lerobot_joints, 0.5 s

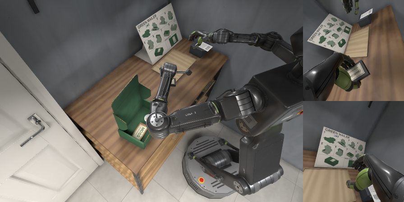R joints 79 16 -79 91 25 -67 84, 615 56 1071, 36 28 -89, 93 -1 37, 45, tips 15 17 124, 21 76 125, 4 77 125, -12 77 122, -27 79 109. L joints 34 77 -35 121 72 -58 13, 434 309 990, 1 1 -100, -90 44 0, 50, tips 15 -13 124, 21 -78 125, 4 -78 125, -13 -78 121, -27 -74 109. Torso joints 466. Base. Camera -174 673 1770, 53 -22 -82, -38 -93 0
{"right_j1.pos": 78.7, "right_j2.pos": 16.1, "right_j3.pos": -79.1, "right_j4.pos": 91.3, "right_j5.pos": 25.2, "right_j6.pos": -67.4, "right_j7.pos": 84.3, "right_grip.pos": 47, "right_thumb_x.pos": 15.3, "right_thumb_y.pos": 16.7, "right_thumb_z.pos": 124.3, "right_index_x.pos": 20.6, "right_index_y.pos": 76.4, "right_index_z.pos": 125.3, "right_middle_x.pos": 4.1, "right_middle_y.pos": 77.2, "right_middle_z.pos": 125.0, "right_ring_x.pos": -12.3, "right_ring_y.pos": 77.2, "right_ring_z.pos": 121.9, "right_little_x.pos": -27.4, "right_little_y.pos": 79.2, "right_little_z.pos": 109.1, "left_j1.pos": 33.8, "left_j2.pos": 77.5, "left_j3.pos": -35.2, "left_j4.pos": 120.6, "left_j5.pos": 72.0, "left_j6.pos": -58.3, "left_j7.pos": 12.9, "left_grip.pos": 52, "left_thumb_x.pos": 14.8, "left_thumb_y.pos": -13.4, "left_thumb_z.pos": 124.3, "left_index_x.pos": 20.9, "left_index_y.pos": -77.8, "left_index_z.pos": 125.4, "left_middle_x.pos": 3.8, "left_middle_y.pos": -78.0, "left_middle_z.pos": 125.3, "left_ring_x.pos": -12.5, "left_ring_y.pos": -78.1, "left_ring_z.pos": 121.4, "left_little_x.pos": -27.4, "left_little_y.pos": -74.0, "left_little_z.pos": 109.1, "t1.pos": 465.9, "forward.pos": 0.0, "left.pos": 0.0, "turn_left.pos": 0.0}

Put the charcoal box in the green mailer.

{"right_j1.pos": 78.7, "right_j2.pos": 16.0, "right_j3.pos": -79.1, "right_j4.pos": 91.1, "right_j5.pos": 25.2, "right_j6.pos": -67.3, "right_j7.pos": 84.3, "right_grip.pos": 47, "right_thumb_x.pos": 15.3, "right_thumb_y.pos": 16.6, "right_thumb_z.pos": 123.8, "right_index_x.pos": 20.6, "right_index_y.pos": 76.5, "right_index_z.pos": 125.3, "right_middle_x.pos": 4.1, "right_middle_y.pos": 77.3, "right_middle_z.pos": 125.0, "right_ring_x.pos": -12.3, "right_ring_y.pos": 77.1, "right_ring_z.pos": 121.8, "right_little_x.pos": -27.4, "right_little_y.pos": 79.3, "right_little_z.pos": 109.1, "left_j1.pos": 30.8, "left_j2.pos": 116.4, "left_j3.pos": -55.2, "left_j4.pos": 134.5, "left_j5.pos": 70.1, "left_j6.pos": -24.9, "left_j7.pos": 31.7, "left_grip.pos": 36, "left_thumb_x.pos": 13.8, "left_thumb_y.pos": -31.4, "left_thumb_z.pos": 122.2, "left_index_x.pos": 20.3, "left_index_y.pos": -68.1, "left_index_z.pos": 124.2, "left_middle_x.pos": 4.0, "left_middle_y.pos": -71.5, "left_middle_z.pos": 124.1, "left_ring_x.pos": -12.8, "left_ring_y.pos": -76.0, "left_ring_z.pos": 121.5, "left_little_x.pos": -27.3, "left_little_y.pos": -73.8, "left_little_z.pos": 109.1, "t1.pos": 466.0, "forward.pos": 0.2, "left.pos": 0.1, "turn_left.pos": 0.0}
